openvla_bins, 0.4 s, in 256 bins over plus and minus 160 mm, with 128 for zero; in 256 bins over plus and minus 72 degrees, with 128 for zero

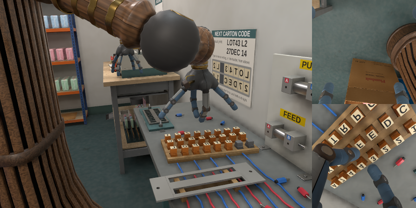R 163 44 890, 4 96 29, -20 -28 94, 27, tips 0 -23 179, 146 0 158, 0 23 179, -146 0 158. L -201 -227 1609, 5 95 30, 93 7 -37, 195, tips 0 110 179, 110 0 179, 0 -110 179, -110 0 179. Base. Camera 1271, -5 -95 -30

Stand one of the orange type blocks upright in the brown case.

169 164 142 127 108 122 35 128 128 128 128 128 128 128 128 128 128 128 128 128 128 128 128 128 128 255 128 128 128 128 128 128 128 128 128 128 128 128 128 128 128
